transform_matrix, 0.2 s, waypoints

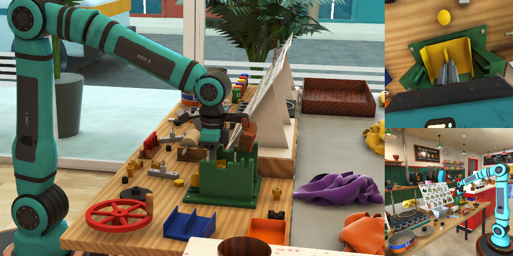R 606 -98 844, 0 0 -100, 6 100 0, 2. Base. Camera 750 -1558 1414, -13 95 -30, 99 14 1
matrix: -0.998 0.060 -0.003 0.606 0.060 0.998 -0.002 -0.098 0.003 -0.002 -1.000 0.844; gripper: 0.002
base: 0.000 0.000 0.000

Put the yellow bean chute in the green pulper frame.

matrix: -0.998 0.060 -0.003 0.606 0.060 0.998 -0.003 -0.098 0.003 -0.003 -1.000 0.841; gripper: 0.000
